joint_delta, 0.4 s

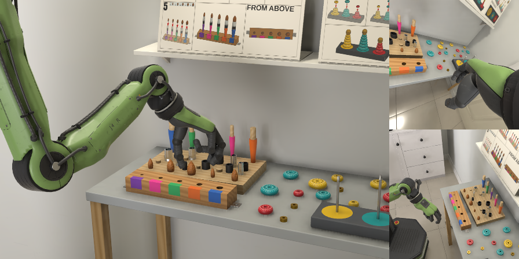R joints 2 16 116 -84 27, 478 -261 190, 0 0 -100, 92 -38 0, 53, tips 15 13 124, 24 81 125, 6 81 125, -10 40 66. Torso joints 861. Base. Camera -376 -1300 707, 60 73 -31, 77 -64 -3

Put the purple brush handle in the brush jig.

R510496483503494501t500500500i500499500m500500500r500500500 B525500494
